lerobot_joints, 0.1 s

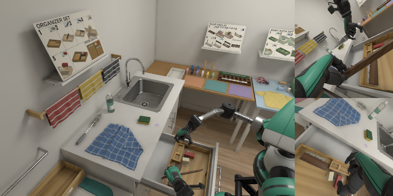R joints 98 24 -79 86 -109 94 -112, 552 -35 227, -29 6 -95, 94 -15 -30, 39, tips 15 10 115, 15 85 116, 6 43 74, -10 40 66, -21 39 59. L joints 41 48 -13 102 87 -68 -35, 561 217 221, 25 -26 -93, -52 78 -36, 2, tips 15 -39 125, 23 -56 125, 4 -55 125, -10 -43 56, -22 -42 51. Torso joints 225. Base. Camera 486 764 1164, 31 -74 -59, -92 -40 1
{"right_j1.pos": 98.4, "right_j2.pos": 24.4, "right_j3.pos": -78.5, "right_j4.pos": 86.3, "right_j5.pos": -109.0, "right_j6.pos": 93.9, "right_j7.pos": -111.5, "right_grip.pos": 41, "right_thumb_x.pos": 15.4, "right_thumb_y.pos": 9.5, "right_thumb_z.pos": 115.0, "right_index_x.pos": 15.4, "right_index_y.pos": 84.5, "right_index_z.pos": 116.2, "right_middle_x.pos": 6.0, "right_middle_y.pos": 43.3, "right_middle_z.pos": 74.1, "right_ring_x.pos": -10.1, "right_ring_y.pos": 40.1, "right_ring_z.pos": 65.7, "right_little_x.pos": -21.4, "right_little_y.pos": 39.3, "right_little_z.pos": 59.4, "left_j1.pos": 41.1, "left_j2.pos": 48.4, "left_j3.pos": -13.4, "left_j4.pos": 101.5, "left_j5.pos": 87.1, "left_j6.pos": -68.1, "left_j7.pos": -35.0, "left_grip.pos": 2, "left_thumb_x.pos": 14.6, "left_thumb_y.pos": -38.7, "left_thumb_z.pos": 124.6, "left_index_x.pos": 22.6, "left_index_y.pos": -55.9, "left_index_z.pos": 125.1, "left_middle_x.pos": 4.0, "left_middle_y.pos": -55.2, "left_middle_z.pos": 124.7, "left_ring_x.pos": -10.2, "left_ring_y.pos": -43.0, "left_ring_z.pos": 56.0, "left_little_x.pos": -22.0, "left_little_y.pos": -41.8, "left_little_z.pos": 51.0, "t1.pos": 225.2, "forward.pos": 0.0, "left.pos": 0.0, "turn_left.pos": 0.0}

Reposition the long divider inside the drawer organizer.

{"right_j1.pos": 98.1, "right_j2.pos": 25.7, "right_j3.pos": -79.2, "right_j4.pos": 89.9, "right_j5.pos": -111.6, "right_j6.pos": 91.9, "right_j7.pos": -110.9, "right_grip.pos": 41, "right_thumb_x.pos": 15.3, "right_thumb_y.pos": 9.4, "right_thumb_z.pos": 115.0, "right_index_x.pos": 15.5, "right_index_y.pos": 84.8, "right_index_z.pos": 116.5, "right_middle_x.pos": 6.0, "right_middle_y.pos": 43.3, "right_middle_z.pos": 74.2, "right_ring_x.pos": -10.1, "right_ring_y.pos": 40.1, "right_ring_z.pos": 65.8, "right_little_x.pos": -21.1, "right_little_y.pos": 39.2, "right_little_z.pos": 59.3, "left_j1.pos": 46.9, "left_j2.pos": 48.1, "left_j3.pos": -16.2, "left_j4.pos": 95.6, "left_j5.pos": 90.3, "left_j6.pos": -76.1, "left_j7.pos": -41.1, "left_grip.pos": 0, "left_thumb_x.pos": 17.9, "left_thumb_y.pos": -69.8, "left_thumb_z.pos": 109.5, "left_index_x.pos": 20.3, "left_index_y.pos": -40.7, "left_index_z.pos": 118.2, "left_middle_x.pos": 5.1, "left_middle_y.pos": -38.9, "left_middle_z.pos": 115.4, "left_ring_x.pos": -10.6, "left_ring_y.pos": -42.5, "left_ring_z.pos": 55.7, "left_little_x.pos": -21.6, "left_little_y.pos": -41.8, "left_little_z.pos": 50.9, "t1.pos": 225.3, "forward.pos": 0.0, "left.pos": 0.1, "turn_left.pos": 0.0}
